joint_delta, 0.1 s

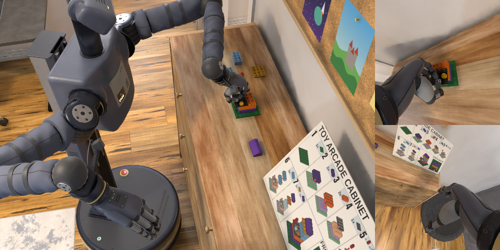R joints 60 119 -33 109 114 -75 2, 337 -510 277, 0 0 -100, 100 0 0, 96, tips 15 -12 123, 21 106 124, 4 106 125, -13 107 122, -28 104 102. L joints 99 31 -100 114 66 -103 124, 506 137 60, -2 -2 -100, -72 -70 2, 4, tips 18 -33 107, 18 -59 108, 7 -45 62, -10 -42 56, -22 -42 51. Torso joints 706. Base. Camera 606 -930 1187, -17 62 -77, 97 22 -4

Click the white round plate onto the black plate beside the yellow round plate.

R501500497501500502499500 L517496477497514518510496t500493496i501508496m500500500r500500500l500500500 T501 B500500500
